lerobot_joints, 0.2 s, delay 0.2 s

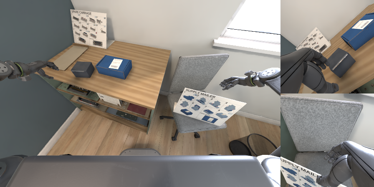R joints 65 72 -76 52 118 -54 0, 524 -558 855, -4 52 -86, 91 -34 -25, 40, tips 12 13 105, 18 65 105, 3 65 105, -11 66 102, -24 68 92. L joints 56 87 -61 85 115 -33 -32, 541 503 964, 30 -8 -95, -92 24 -31, 45, tips 12 -11 105, 17 -67 105, 3 -68 105, -11 -68 102, -23 -70 92. Torso joints 680. Base. Head 0 54. Camera 124 -4 1340, 58 0 -81, 0 -100 0
{"right_j1.pos": 64.6, "right_j2.pos": 71.9, "right_j3.pos": -76.4, "right_j4.pos": 51.9, "right_j5.pos": 117.9, "right_j6.pos": -54.3, "right_j7.pos": 0.4, "right_grip.pos": 49, "right_thumb_x.pos": 12.0, "right_thumb_y.pos": 12.7, "right_thumb_z.pos": 104.7, "right_index_x.pos": 18.1, "right_index_y.pos": 65.0, "right_index_z.pos": 105.4, "right_middle_x.pos": 3.2, "right_middle_y.pos": 65.3, "right_middle_z.pos": 105.4, "right_ring_x.pos": -10.6, "right_ring_y.pos": 65.6, "right_ring_z.pos": 102.3, "right_little_x.pos": -23.6, "right_little_y.pos": 67.9, "right_little_z.pos": 92.1, "left_j1.pos": 56.0, "left_j2.pos": 87.0, "left_j3.pos": -61.3, "left_j4.pos": 85.1, "left_j5.pos": 114.9, "left_j6.pos": -33.3, "left_j7.pos": -32.2, "left_grip.pos": 55, "left_thumb_x.pos": 12.0, "left_thumb_y.pos": -10.5, "left_thumb_z.pos": 104.8, "left_index_x.pos": 17.4, "left_index_y.pos": -67.3, "left_index_z.pos": 105.4, "left_middle_x.pos": 2.9, "left_middle_y.pos": -68.0, "left_middle_z.pos": 105.2, "left_ring_x.pos": -10.9, "left_ring_y.pos": -68.1, "left_ring_z.pos": 102.3, "left_little_x.pos": -23.4, "left_little_y.pos": -69.5, "left_little_z.pos": 92.2, "t1.pos": 679.7, "forward.pos": 0.0, "left.pos": 0.0, "turn_left.pos": 0.0, "pan.pos": -0.1, "tilt.pos": 54.5}

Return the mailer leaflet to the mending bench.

{"right_j1.pos": 64.9, "right_j2.pos": 72.1, "right_j3.pos": -76.6, "right_j4.pos": 52.7, "right_j5.pos": 117.2, "right_j6.pos": -54.1, "right_j7.pos": 1.3, "right_grip.pos": 50, "right_thumb_x.pos": 12.2, "right_thumb_y.pos": 12.8, "right_thumb_z.pos": 104.7, "right_index_x.pos": 18.1, "right_index_y.pos": 65.1, "right_index_z.pos": 105.3, "right_middle_x.pos": 3.3, "right_middle_y.pos": 65.9, "right_middle_z.pos": 105.3, "right_ring_x.pos": -10.5, "right_ring_y.pos": 66.3, "right_ring_z.pos": 102.3, "right_little_x.pos": -23.5, "right_little_y.pos": 68.1, "right_little_z.pos": 92.1, "left_j1.pos": 55.9, "left_j2.pos": 86.6, "left_j3.pos": -61.3, "left_j4.pos": 84.1, "left_j5.pos": 115.9, "left_j6.pos": -33.5, "left_j7.pos": -33.3, "left_grip.pos": 55, "left_thumb_x.pos": 12.1, "left_thumb_y.pos": -10.5, "left_thumb_z.pos": 104.8, "left_index_x.pos": 17.3, "left_index_y.pos": -67.2, "left_index_z.pos": 105.5, "left_middle_x.pos": 2.9, "left_middle_y.pos": -68.1, "left_middle_z.pos": 105.2, "left_ring_x.pos": -10.8, "left_ring_y.pos": -68.1, "left_ring_z.pos": 102.3, "left_little_x.pos": -23.4, "left_little_y.pos": -69.7, "left_little_z.pos": 92.1, "t1.pos": 679.7, "forward.pos": -8.9, "left.pos": -28.7, "turn_left.pos": -0.3, "pan.pos": -0.1, "tilt.pos": 54.4}
